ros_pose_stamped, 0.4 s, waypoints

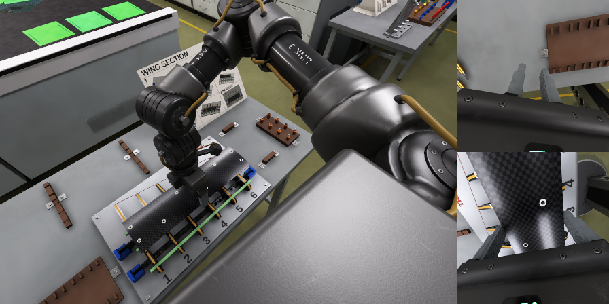R 398 -150 973, 0 0 -100, -100 -7 0, 99. L 369 451 972, 0 0 -100, -29 -96 0, 26. Base. Camera 107 -45 1523, 48 -39 -79, -63 -78 0
right_pose: {position: {x: 0.3980, y: -0.1498, z: 0.9733}, orientation: {x: 0.732, y: -0.681, z: 0.000, w: 0.003}}
right_gripper: {position: 0.0991}
left_pose: {position: {x: 0.3686, y: 0.4505, z: 0.9722}, orientation: {x: 0.989, y: -0.147, z: 0.001, w: 0.001}}
left_gripper: {position: 0.0258}
base: {forward: 0.0000, left: 0.0000, turn_left: 0.000}

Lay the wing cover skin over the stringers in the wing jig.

right_pose: {position: {x: 0.3985, y: -0.1526, z: 0.9732}, orientation: {x: 0.733, y: -0.680, z: -0.002, w: 0.002}}
right_gripper: {position: 0.0849}
left_pose: {position: {x: 0.3709, y: 0.4487, z: 0.9730}, orientation: {x: 0.989, y: -0.147, z: 0.000, w: -0.001}}
base: {forward: -0.0046, left: -0.0001, turn_left: 0.033}
